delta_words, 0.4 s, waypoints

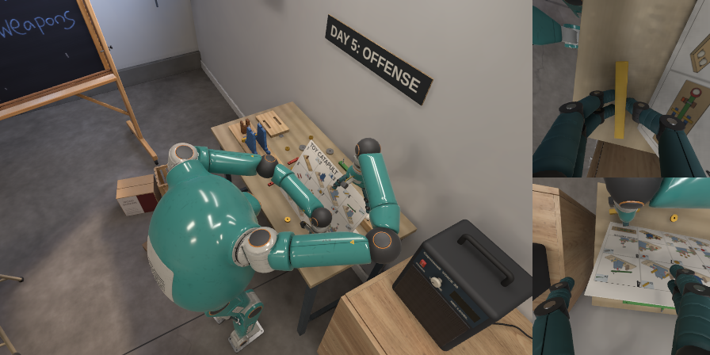R 305 906 707, -1 100 0, -63 0 78, 126, tips 0 -75 146, 12 74 147, -12 74 147. L 185 1175 635, -3 100 -3, 76 4 65, 7, tips 0 12 145, 12 -13 146, -12 -12 147. Base. Camera 1204, 0 75 66, 100 1 0

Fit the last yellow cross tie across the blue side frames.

R right 0m500500500 L left 29 up 36 away 49 tipaway 1 ccw 8 close 7t500471483i500523488m500525487 B500500500
